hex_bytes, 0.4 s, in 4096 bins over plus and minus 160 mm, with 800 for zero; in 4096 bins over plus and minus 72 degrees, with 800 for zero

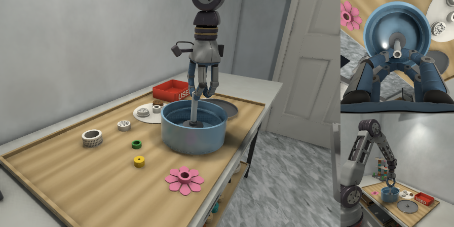R 93 206 558, 0 100 0, -26 0 97, 11, tips 19 -13 147, 18 14 147, -18 4 144, -18 -7 144. Base. Camera 362, 1 44 90, 100 -1 0

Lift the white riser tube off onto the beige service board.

83F8AE7F97FF8012C6FFF800800800800800800800800800800800800800800800
